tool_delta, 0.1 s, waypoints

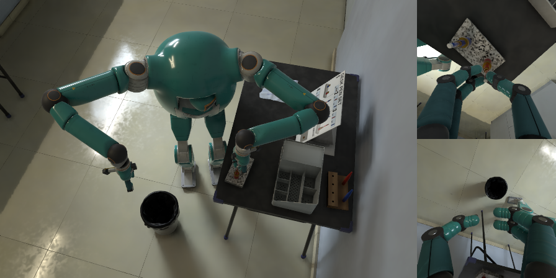R -356 1332 615, 0 100 0, -22 0 98, 21, tips 0 -20 129, 12 19 130, -12 18 130. L 96 1326 675, -4 100 4, 33 5 -94, 3, tips 0 8 145, 12 -16 147, -12 -9 146. Base. Camera 2178, -2 85 52, 100 2 0

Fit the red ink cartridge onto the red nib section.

R500500500501500500499t500500500i500500500m500500500 L500500504500500500497t500497500i500500500m500505498 B500500500
